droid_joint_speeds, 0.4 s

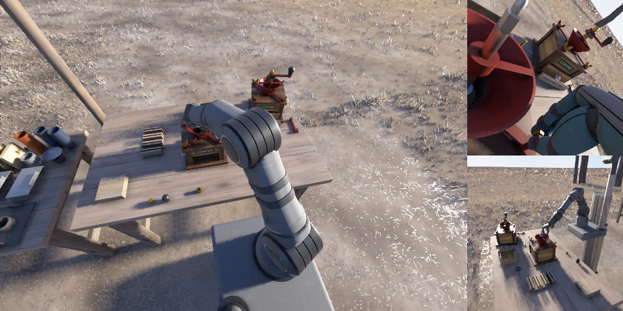R joints -27 32 -3 93 -43 56 98, 530 103 950, -5 -4 -100, 64 -77 0, 4, tips 12 28 104, 17 40 104, 3 49 105. Torso joints 563. Base. Head -11 54. Camera 11 145 1525, 57 -12 -81, -20 -98 0

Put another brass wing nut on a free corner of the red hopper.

[-0.01, 0.07, -0.01, -0.06, 0.03, 0.05, 0.06, 1.00, 0.002, 0.005, 0.001, 0.000, -0.003, 0.000, 0.001, -0.003, -0.001, 0.000, 0.000, 0.000, 0.000, 0.00, 0.00]
